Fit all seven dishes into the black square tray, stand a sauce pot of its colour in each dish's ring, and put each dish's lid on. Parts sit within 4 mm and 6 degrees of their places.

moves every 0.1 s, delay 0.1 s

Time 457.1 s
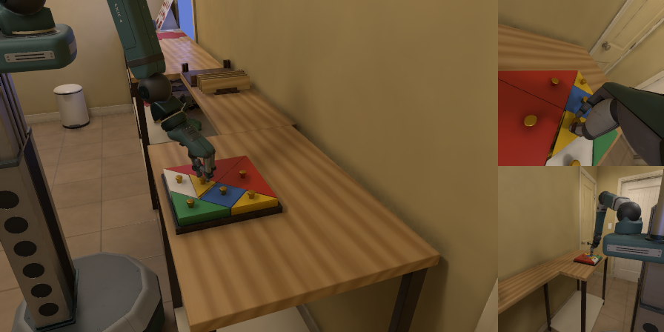C529 R470618448502599511578505437004t515533625i516560626m506543574e417483474

Rt501506498i501494498m500500498
Rt501507497i501494497m500500497
Rt501509498i501492498m500500497
Rm500500497
Rm500500497
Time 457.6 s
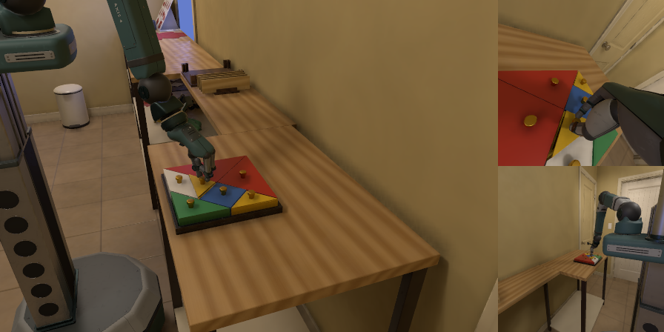C529 R470618448502599511578505437003t516534624i516559626m506543571e417483474

Rm500500497
Rm500500497
R500499500m500500497
R500491500
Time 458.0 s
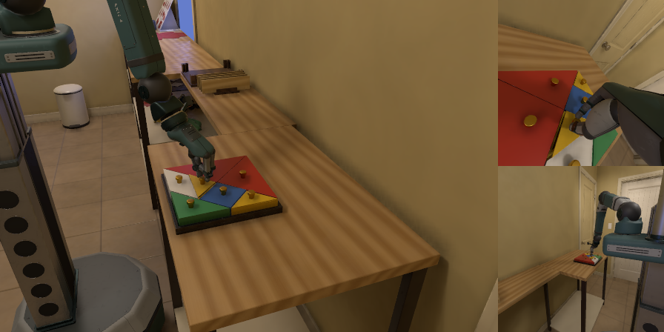C529 R470618448502599511578505437003t516534625i516559626m506544568e417483474

R499483500499500498500m500500497
R497484502496500493500t500507498i501493498m500501498
R496489503493500488500t500504499i501496499m500501498
R496493503491500486500t499500501i500500501m500500510
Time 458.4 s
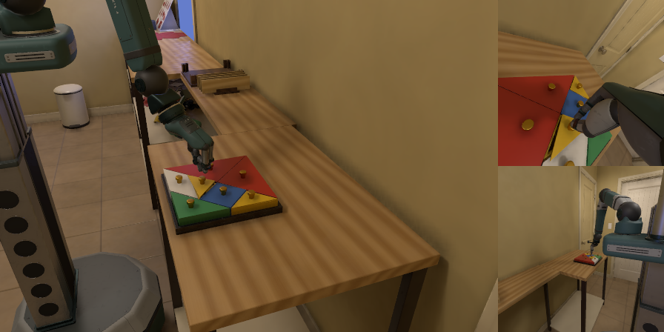C529 R470612449510599507578497437000t516540623i517552624m506544564e415478475

R496495502491500486500i500499501m500499510
R496496502492500488500t499501501i500498501
R497498502494500491500t500503500
R498500502497500495500t500502499i500498499
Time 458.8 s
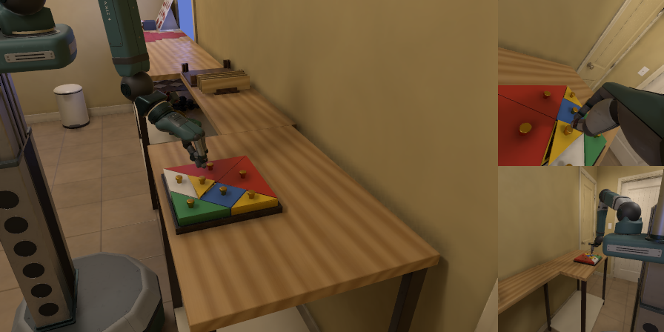C529 R469610449527596496575476439000t515539624i517553626m506543574e416480474

Rt500507498i501493498m500500499
R500500500t500505499i501495499m500500497
Rt500504499
Rt500499500i500501500m500500499
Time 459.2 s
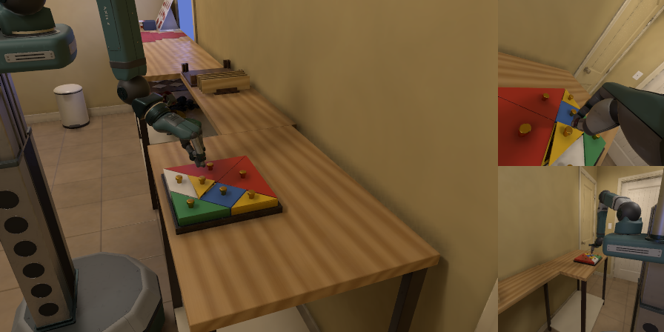C529 R469610449531595494574472439000t515540625i517551626m506544572e416481474

Rt500491500i498512501m500500502
Rt500486500i498512500m500500503
Ri498517500
Ri499512499
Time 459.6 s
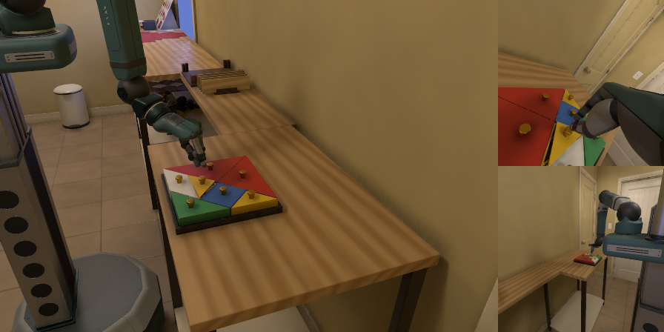C529 R469610449531595494574472439006t515530625i516559627m506543574e416481474

Ri500508499
hold
hold
hold
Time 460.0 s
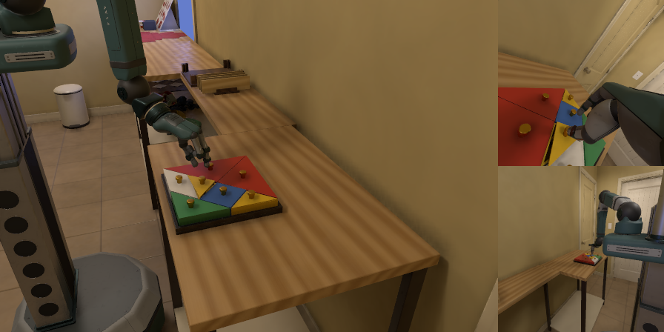C529 R469610449531595494574472439016t515525625i515569625m506544574e416481474

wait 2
R502504497505500508500
R504509495509501515500
R504510494511501518500
R504510493511501518500
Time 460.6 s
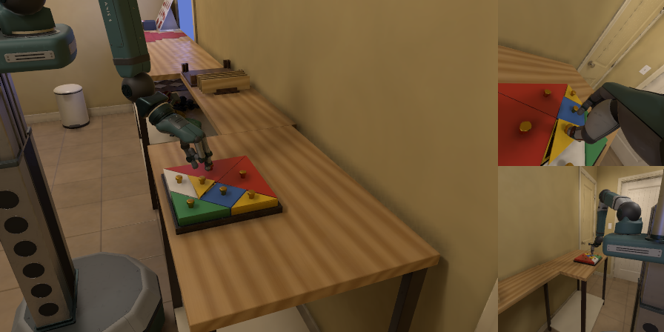C529 R469612448520598500577484438016t515525625i515569625m506544574e416480474

R502513495507500512500
R500515498503500505500
R500509499
R500503500
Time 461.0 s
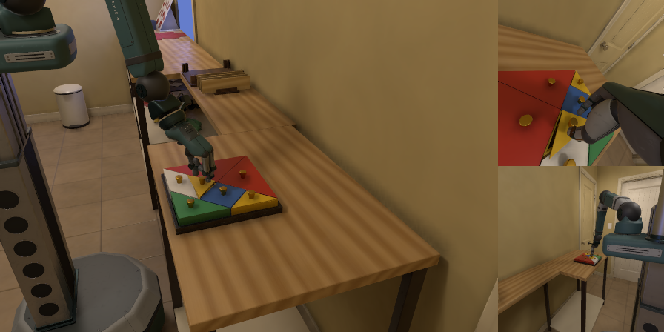C529 R469618447502599511577505436016t515525625i515569625m506544574e417483473

hold
hold
Rt500507500i499497501
hold
Rt500506500i500495500
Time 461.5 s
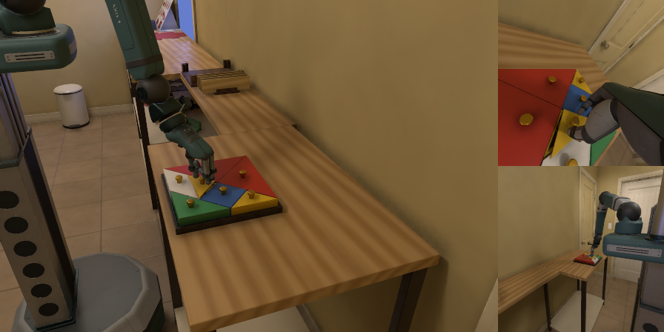C529 R469619447502599511577505436015t515526625i515568625m506544574e417483473

Rt500506500i501492500
Rt500505500i501493500
Rt500505500i501493500
Rt501504498i501495498
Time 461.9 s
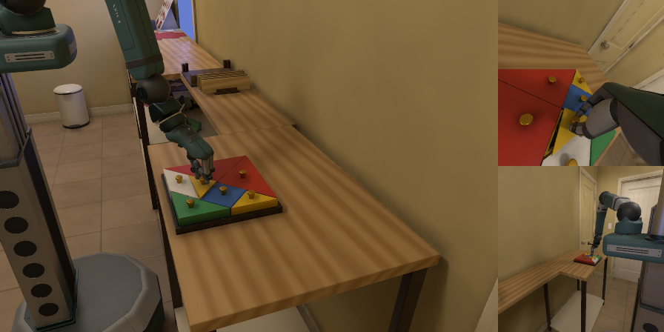C529 R470618447503599511577505436005t515533625i515562627m506544574e417483473

Rt501508497i501492497m500500497
Rt501511496i501490496
Rm500500497
Rm500500497
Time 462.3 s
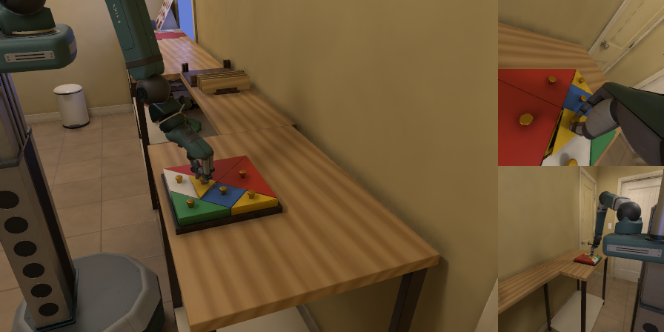C529 R469619447502599511577505436004t515534624i515561626m506544572e417483473

Rm500500497
Rm500500497
R500498500
R499489500500500499500m500500497
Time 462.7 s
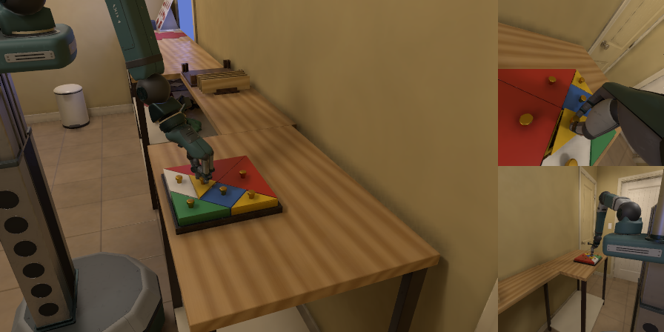C529 R469619447502599511577505436003t515534624i515561626m507544569e417483473

R499481501499501497500
R497482503497503492500
R495486504496504487500i502490497m500500497
R495490505495504486500
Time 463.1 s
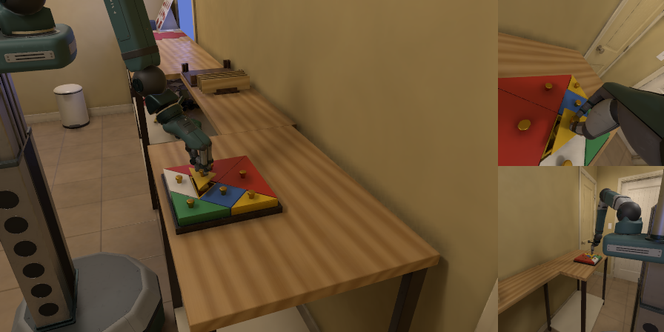C529 R469612447509599509576499435003t515534624i515561626m507544566e415478474

R496493504496503488500
R498497503498502493500m500501498
hold
hold
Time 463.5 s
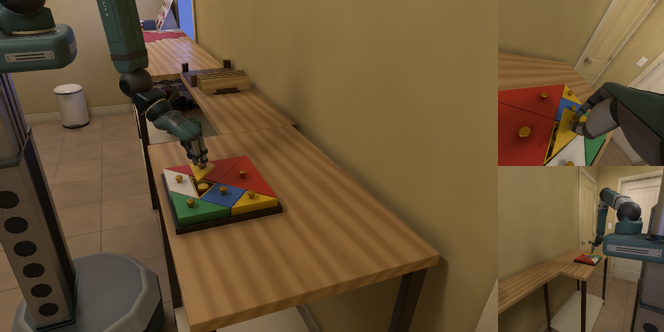C529 R468609449526597503571483432004t515534624i516561626m507545563e415478474

hold
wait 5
R499501500
R498503500500501499500
R498507500499501498500
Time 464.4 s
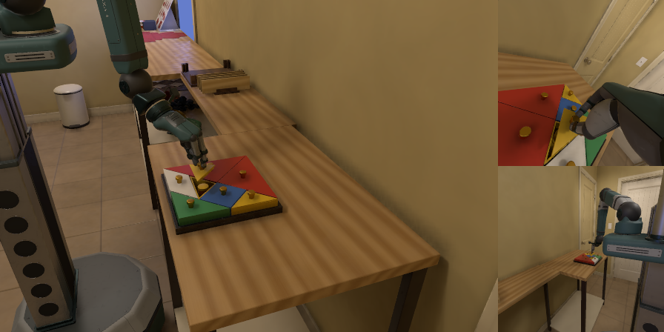C529 R468610449526596503571483432004t515534624i516561626m507545562e415478474

R498511500
R499511500
R500509500500500499500
R500507500
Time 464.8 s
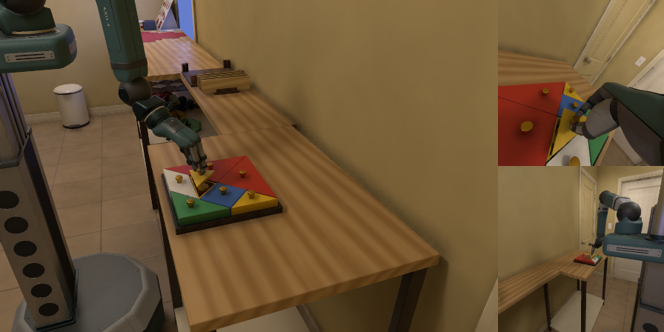C529 R467614449528596502570481431004t515534624i516561626m507545562e417483473

R500505500500500500500
R500504500
R499503500
R499502501
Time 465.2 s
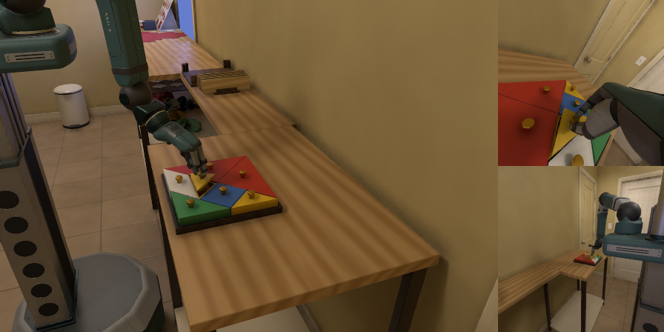C529 R467616449528596502570481431004t515534624i516561626m507545562e417485472

R498501502
R498500503
R498500503
R500502501501500502500
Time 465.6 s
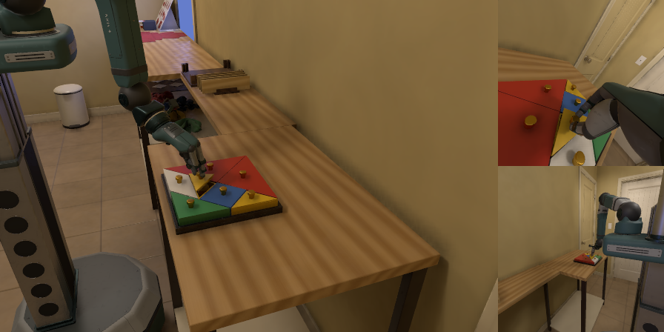C529 R467616450528596502570481431004t515534624i516561626m507545562e417485473

R502503499503500505500
R503503498504500506500
R503502498504500506500
R503502499504500506500
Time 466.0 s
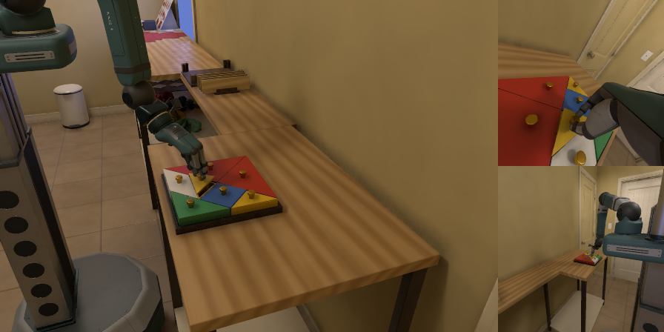C529 R467618449520598507571490431004t515534624i516561626m507545562e417484473

R503503499503500506500
R502503499503500506500
R502503499503500506500
R503503498503500506500
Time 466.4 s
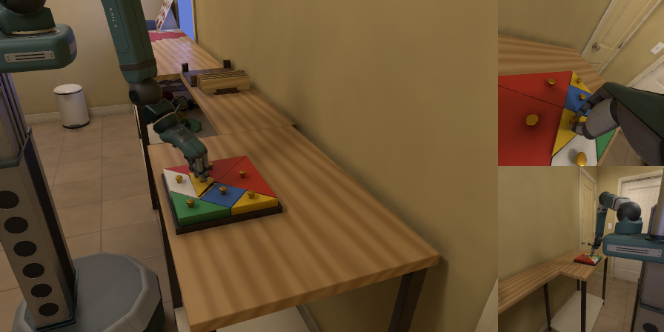C529 R468619449511599512572500431004t515534624i516561626m507545562e417483473

R503503498503500505500
R502503498502500503500
R502503498
hold
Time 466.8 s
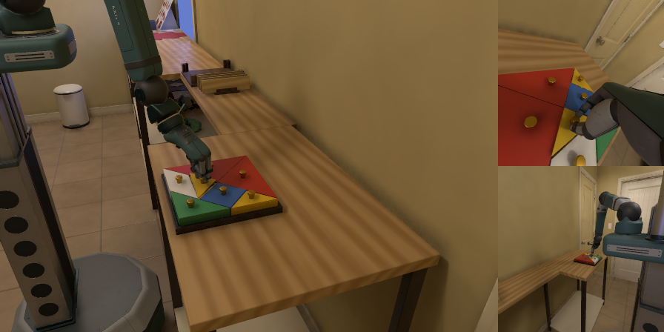C529 R469619448507599515572506431004t515534624i516561626m507545562e417483473

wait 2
Rt501505499i500495499
Rt500499500i500499500
Rt500498500i500502500
Rt500496500i500504500
Rt500493500i500508500m500500502
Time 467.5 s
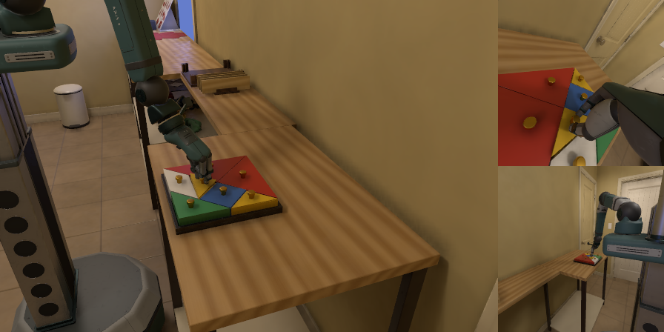C529 R469620448506599515572506431008t515531625i516563626m507545562e417484473

Rt500493500m500497504
Rt500496500i499503500m500500507
Rm500500506
Rm500500506
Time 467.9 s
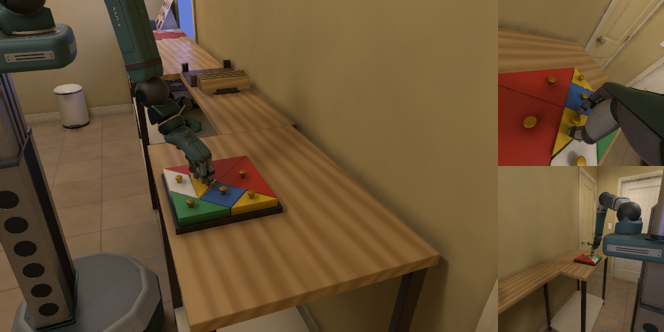C529 R469620448506599515572506431016t515525625i515569626m507544569e417484473

Rm499499505
hold
hold
R501496500m500501501
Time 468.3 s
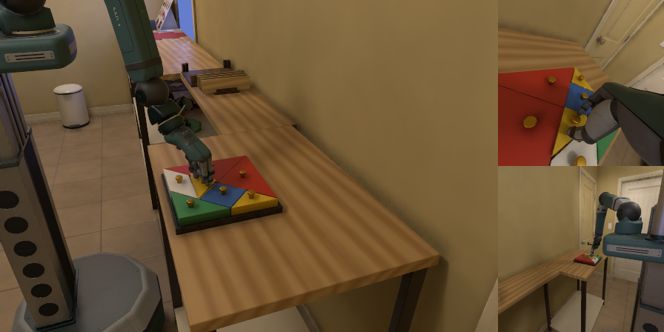C529 R469620448506599515572506431016t515525625i515569626m506543573e417484473

R502493500500500499500
hold
hold
hold
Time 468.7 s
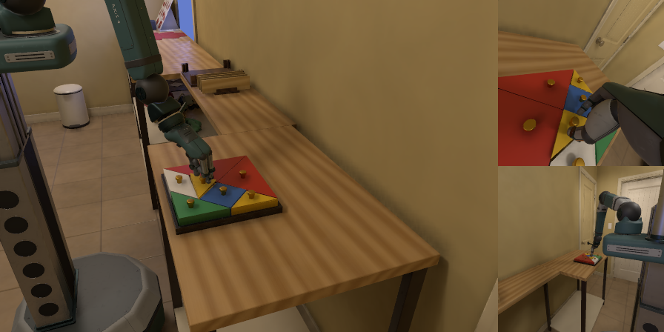C529 R470618448507599515572505431016t515525625i515569626m506544574e417483473

Rt500506500i500493500
hold
Rt500506500i501493500
Rt500505500i501493500
Rt500505500i501493500
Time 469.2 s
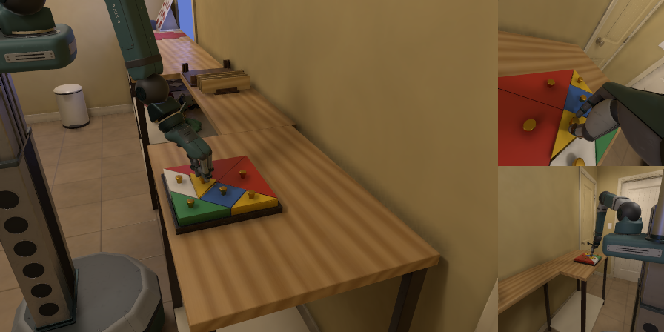C529 R470618448507599515572505431006t515531625i516561626m506544574e417483473

Rt500501499i500497499
Rt501505498i501494497m500500499
Rt501509497i502491496m500500497
Rt501511497i502491497
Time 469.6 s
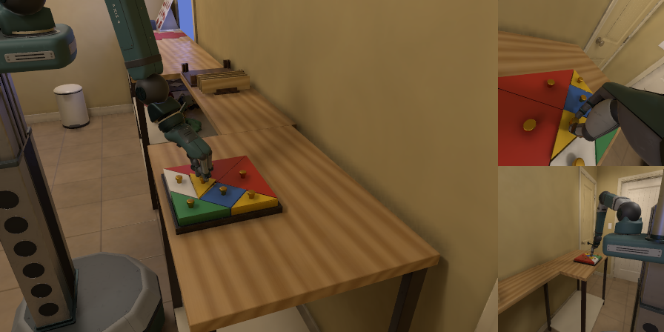C529 R470618448507599515572505431005t515532624i516558625m506544573e417483473

Rm500500497
Ri501491497m500500497
Rm500500497
Rm500500497
R500493500
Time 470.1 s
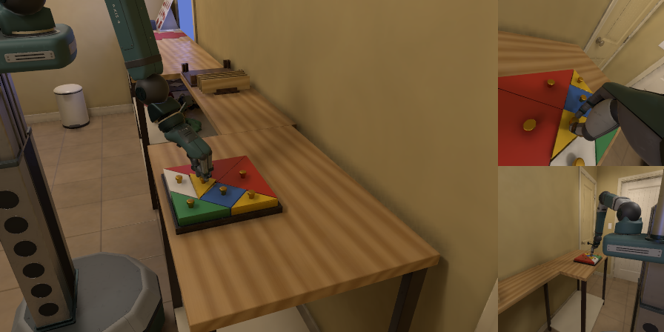C529 R470618448507599515572505431004t515532624i516559625m506544569e417483473

R499483501499500498500m500500497
R498480501496500494500
R495485501493500489500
R494491502492500487500m500500497
